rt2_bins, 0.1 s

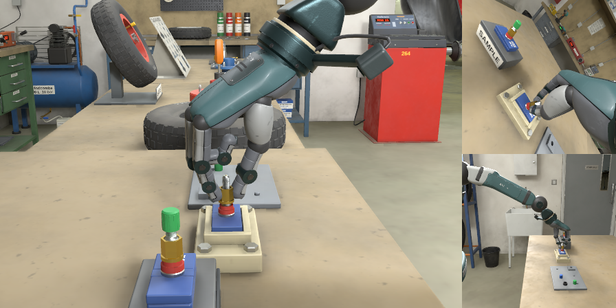R 622 -146 66, 0 -16 -99, 100 -6 1, 1, tips 14 35 125, 16 58 125, 7 44 71. Camera 787 335 240, -32 -91 -26, -94 34 -1

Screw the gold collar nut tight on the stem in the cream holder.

0 128 128 128 149 122 97 255 128 128 128 128 128 128 128 128 128
